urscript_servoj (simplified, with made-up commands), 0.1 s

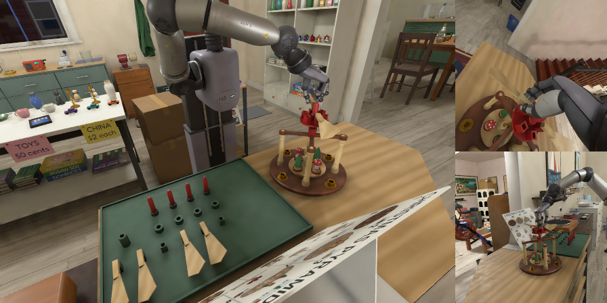R joints 140 15 58 104 -42 -31 6, 415 145 245, -8 8 -99, 49 87 3, 8, tips 12 29 105, 20 50 106, 5 49 106, -9 35 49. Torso joints 744. Base. Camera 869 -360 485, -76 35 -54, 46 89 -7
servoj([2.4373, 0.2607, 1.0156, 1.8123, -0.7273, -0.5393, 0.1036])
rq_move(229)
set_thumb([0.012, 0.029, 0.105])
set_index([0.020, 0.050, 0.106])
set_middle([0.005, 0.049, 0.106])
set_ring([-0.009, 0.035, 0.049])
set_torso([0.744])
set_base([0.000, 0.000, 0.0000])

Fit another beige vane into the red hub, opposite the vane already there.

servoj([2.4588, 0.2374, 0.9790, 1.8419, -0.7487, -0.4826, 0.1384])
rq_move(255)
set_thumb([0.013, 0.036, 0.103])
set_index([0.019, 0.047, 0.105])
set_middle([0.006, 0.046, 0.105])
set_ring([-0.009, 0.035, 0.050])
set_base([0.000, 0.000, 0.0003])
